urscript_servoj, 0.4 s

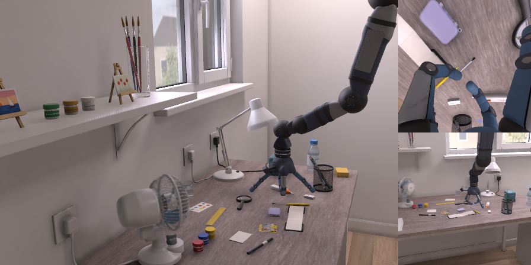R joints -58 8 63 1 -71 67, 175 273 43, 1 0 -100, 99 -17 1, 17, tips 0 -18 132, 114 0 129, 0 15 132, -114 0 129. Torso joints 647. Base. Camera -1269 662 599, 98 -5 -20, -6 -100 -3
servoj([-1.0079, 0.1425, 1.0936, 0.0120, -1.2305, 1.1629])
rq_move(226)
set_thumb([0.000, -0.018, 0.132])
set_index([0.114, 0.000, 0.129])
set_middle([0.000, 0.015, 0.132])
set_ring([-0.114, 0.000, 0.129])
set_torso([0.647])
set_base([0.000, 0.000, 0.0000])

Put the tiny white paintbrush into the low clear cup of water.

servoj([-1.0080, 0.1558, 1.0543, 0.0071, -1.2082, 1.1547])
rq_move(230)
set_thumb([0.000, -0.016, 0.132])
set_index([0.115, 0.000, 0.129])
set_middle([0.000, 0.016, 0.132])
